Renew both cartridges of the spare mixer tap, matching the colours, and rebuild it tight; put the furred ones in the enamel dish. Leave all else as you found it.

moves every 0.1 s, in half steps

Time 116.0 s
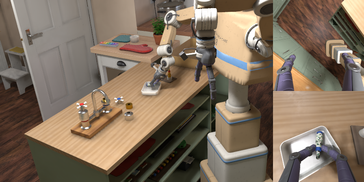C527 R504746750457582539567500574010t500487647i500514646e545642756 L547633508498600499479500598126t500575646i500426647e601567525

R503504498
hold
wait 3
R501498502
hold
R501498502
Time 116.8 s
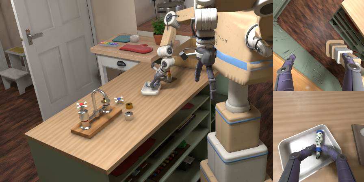C527 R504747750457582539567500574010t500487647i500514646e545642756 L547633508498600499479500598126t500575646i500426647e601567525

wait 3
Rt500505498i500492497
Rt500501500i500499500
Rt500498500i500502500
Rt500496500i500504500
Rt500496500i500504500
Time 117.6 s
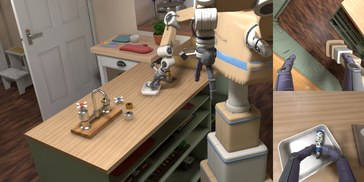C527 R504747750457582539567500574015t500484647i500516646e545642756 L547633508498600499479500598126t500575646i500426647e601567525

Rt500495500i500503500
Rt500498499i500501500
hold
R502490499
R502478499
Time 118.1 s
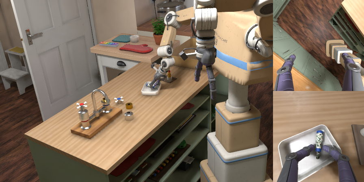C527 R504747750457582539567500574021t500481646i500519646e545642756 L547633508498600499479500598126t500575646i500426647e601567525

R503460501497502499500
R503442501495504498500
R507438512487514498500
R512448530477528499500
R520462551469540497500
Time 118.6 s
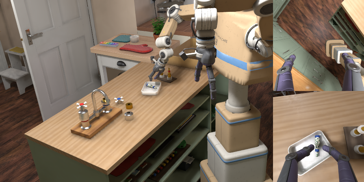C527 R505734752462586535575506566021t500481646i500519646e551633764 L547633508498600499479500598126t500575646i500426647e601567525

R527470568463546496500
R531474579462550494500
R533476582463552491500
R534476584465556487500
R534476580469556485500
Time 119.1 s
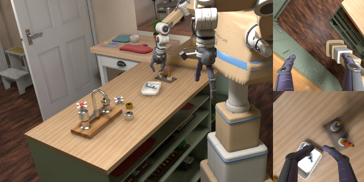C527 R513728773481597517597515521021t500481646i500519646e568626774 L547633508498600499479500598126t500575646i500426647e601567525

R533476578472554484500
R533476578474552483500
R528480565479546484500
R519484542487532489500
R513490523494518494500
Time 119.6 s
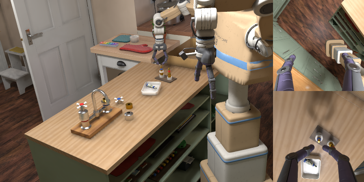C527 R520723790498600501597502477021t500481646i500519646e566626773 L547633508498600499479500598126t500575646i500426647e601567525

R507494508
hold
hold
R502496499500500500500
hold
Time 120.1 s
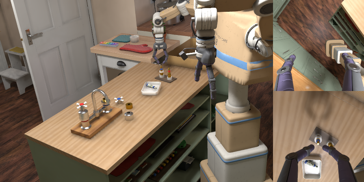C527 R521723791500600500596500474021t500481646i500519646e565626773 L547633508498600499479500598126t500575646i500426647e601567525

hold
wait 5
R505496497
hold
hold
hold
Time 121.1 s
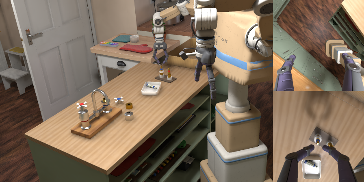C527 R521723791500600500597500474021t500481646i500519646e565626773 L547633508498600499479500598126t500575646i500426647e601567525

R501510497t500495500i500505500
R501524497
R502538499
R502548499
R502542499i500501500
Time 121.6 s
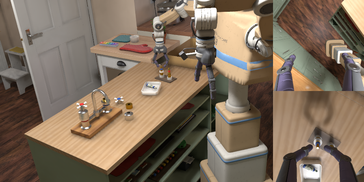C527 R521731791500600500597500474031t500476646i500523646e562630771 L547633508498600499479500598126t500575646i500426647e601567525

R502530499
R503514498
hold
hold
hold
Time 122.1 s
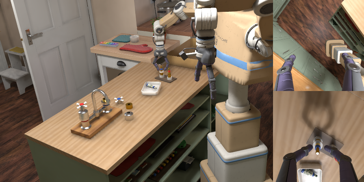C527 R521736791500600500597500474031t500476646i500524647e560632770 L547633508498600499479500598126t500575646i500426647e601567525

Rt500505500i500495500
hold
Rt500505500i500495500
Rt500505500i500495500
Rt500505500i500495500
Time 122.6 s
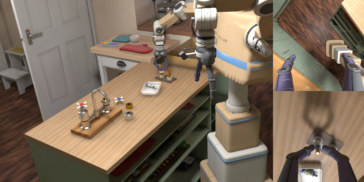C527 R521736791500600500597500474018t500483646i500517647e560632770 L547633508498600499479500598126t500575646i500426647e601567525

Rt500505500i500495500
Rt500505500i500495500
Rt500501500i500499500
Rt500506497i500491496
Rt500511495i500484493
R502494499t500514493i500479490
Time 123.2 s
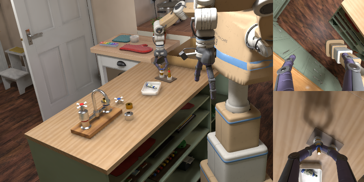C527 R521736791500600500597500474011t500486646i500514646e560632770 L547633508498600499479500598126t500575646i500426647e601567525

R502482499
R502468496502502499500t500514494
R502454495500506500500
R498448492500510500500
R486452476500520500500
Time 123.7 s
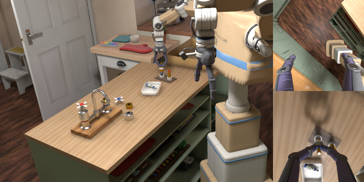C527 R521728791500600500595500470010t500487645i500514646e563628772 L547633508498600499479500598126t500575646i500426647e601567525

R469456453500530500500
R455460433500538500500
R445462419499544498500e458490478
R439462413499546498500e448490470
R440460414500546500500e447492468
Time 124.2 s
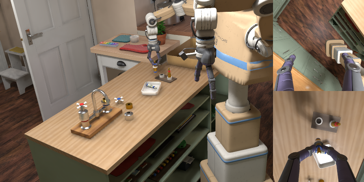C527 R508718773500600500579500439010t500487645i500514646e556625768 L547633508498600499479500598126t500575646i500426647e601567525

R442460413500546500500e444492463
R444460412500548500500e439484457
R444462417500546500500e436476451
R448466424500540500500e438472448
R463474443500530500500e456478454
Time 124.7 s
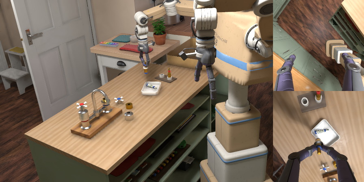C527 R492709752500600501548500412010t500487645i500514646e542621757 L547633508498600499479500598126t500575646i500426647e601567525

R477480463498520501500e472482470
R494490485498510501500e487488485
R501494497e492494491
Re494500494
hold
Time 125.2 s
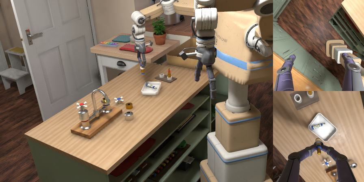C527 R489707747500600500540500408010t500487645i500514646e539618754 L547633508498600499479500598126t500575646i500426647e601567525

hold
R503496498 B504501505
B512504514
B520508524
B527510532
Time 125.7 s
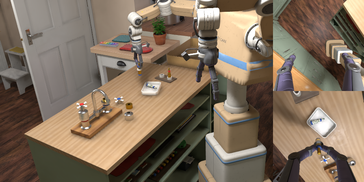C527 R481707740500600500543500410010t500487645i500514646e530618748 L548633504498600499476500597126t500575646i500426647e601567522

B534513540
B538514545
B539515546
B539515546
B537515544
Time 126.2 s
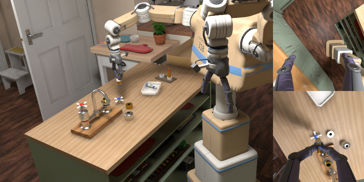C527 R449707705500600500557500418010t500487645i500514646e497618722 L553633483498600499460500592126t500575646i500426647e603567510

B533512539
B526509531
B518507522
B510504512
hold
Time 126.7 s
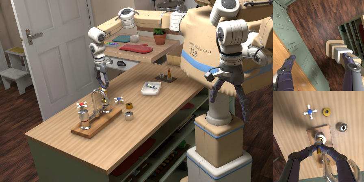C527 R433707681500600500565500424010t500487645i500514646e479618703 L559634469498600499451500587126t500575646i500426647e606567502

hold
hold
hold
hold
hold
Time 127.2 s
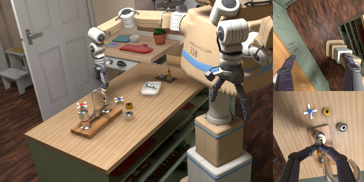C527 R432707681500600500565500424010t500487645i500514646e478618702 L558633470498600499451500587126t500575646i500426647e605567502

hold
hold
hold
hold
hold
hold
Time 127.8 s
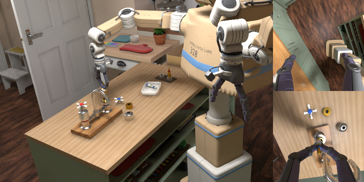C527 R433707681500600500565500424010t500487645i500514646e478618703 L559633470498600499451500587126t500575646i500426647e605567502

hold
R503502494499500498500t500516493i500474487
R502510487495500496500t500526486i500462476
R501514486t500530482i500457469
R502516492496500498500t500530481i500457468
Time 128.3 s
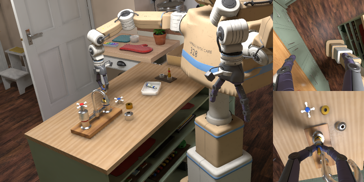C527 R432710679502600498565497424009t500488645i500513646e477619700 L559633470498600499451500587126t500575646i500426647e605567502

R503516498i500456468
R504518500500500500500t500530482
R504522500
R504528500
R504534502
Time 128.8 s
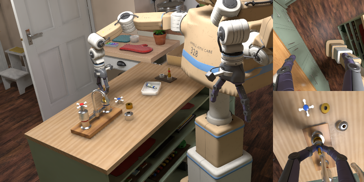C527 R432715678502600497565496424008t500488645i500513646e476622698 L559633470498600499451500587126t500575646i500426647e605567502

R505536504
R505534504
R505528502
R505518502
hold
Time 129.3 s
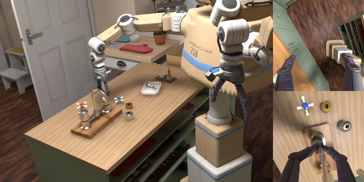C527 R432720678502600497565496424008t500488645i500513646e476625697 L559633470498600499451500587126t500575646i500426647e605567502

Rt500530482i500457470
hold
hold
R505512502
hold
R505514502
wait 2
R505508502
R505502502
